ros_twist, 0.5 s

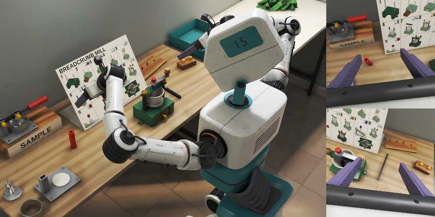R 467 -205 288, 69 13 -72, 18 -98 0, 100. L 562 285 253, 65 -3 -76, -5 -100 0, 102. Base. Camera -457 1040 1231, 50 -59 -64, -75 -66 2

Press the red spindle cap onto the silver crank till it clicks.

right_twist: {linear: {x: -0.004, y: -0.016, z: 0.004}, angular: {x: 0.00, y: 0.00, z: 0.00}}
right_gripper: {position: 0.100}
left_twist: {linear: {x: 0.000, y: 0.000, z: 0.000}, angular: {x: 0.00, y: 0.00, z: 0.00}}
left_gripper: {position: 0.102}
cmd_vel: {linear: {x: 0.000, y: 0.000}, angular: {z: 0.000}}
